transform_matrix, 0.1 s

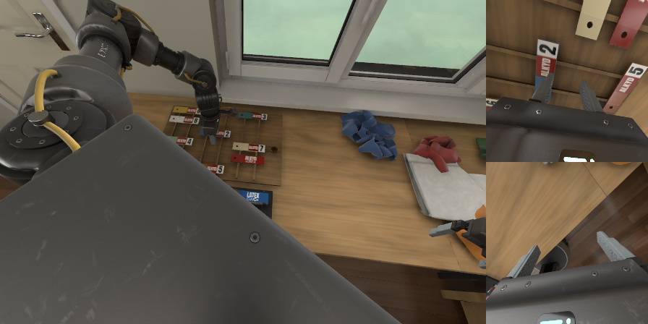R 517 -357 895, 0 0 -100, 0 -100 0, 110. L 418 464 785, 0 -1 -100, -84 -55 1, 50. Head 40 60. Camera 101 43 1458, 38 32 -87, 64 -77 0
right matrix: 1.000 -0.001 -0.001 0.517 -0.001 -1.000 0.000 -0.357 -0.001 0.000 -1.000 0.895; gripper: 0.110
left matrix: 0.550 -0.835 -0.005 0.418 -0.835 -0.550 -0.007 0.464 0.003 0.008 -1.000 0.785; gripper: 0.050
head: 0.697 1.049

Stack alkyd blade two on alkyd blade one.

left matrix: 0.550 -0.835 0.001 0.440 -0.835 -0.550 -0.003 0.499 0.003 0.000 -1.000 0.779
head: 0.695 1.048
